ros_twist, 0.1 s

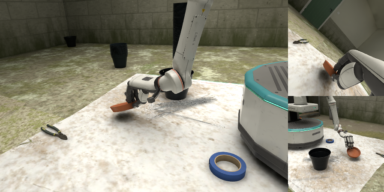R 763 48 100, 42 -25 -87, 85 -24 47, 0, tips 23 61 173, 30 83 178, 5 81 178, -17 80 172, -39 81 156. Camera 355 817 503, 39 -84 -39, -92 -40 -5

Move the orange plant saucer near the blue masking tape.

twist: {linear: {x: -0.052, y: 0.036, z: 0.066}, angular: {x: 0.00, y: 0.00, z: 0.00}}
gripper: {position: 0.000}
thumb: {thumb_x: 0.000, thumb_y: 0.000, thumb_z: 0.000}
index: {index_x: 0.000, index_y: 0.000, index_z: 0.000}
middle: {middle_x: 0.002, middle_y: -0.011, middle_z: -0.007}
ring: {ring_x: 0.000, ring_y: 0.000, ring_z: 0.000}
little: {little_x: 0.000, little_y: 0.000, little_z: 0.000}
